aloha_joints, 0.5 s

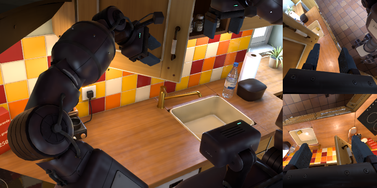R joints 166 59 -117 78 -26 115 -133, 357 -155 819, 0 0 -100, 0 100 0, 94. L joints 148 71 -106 96 -1 66 -88, 402 59 760, -10 -80 -60, -73 47 -50, 46. Torso joints 351. Camera -264 538 1154, 69 -47 -55, -51 -85 8
[2.585, 1.236, -1.846, 1.682, -0.015, 1.155, -1.529, 0.49, 2.892, 1.032, -2.043, 1.364, -0.447, 2.009, -2.315, 1.00, 0.351]

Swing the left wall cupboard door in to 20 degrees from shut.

[2.558, 1.293, -1.867, 1.861, 0.125, 0.733, -1.443, 0.49, 2.893, 1.031, -2.043, 1.361, -0.447, 2.011, -2.314, 1.00, 0.350]
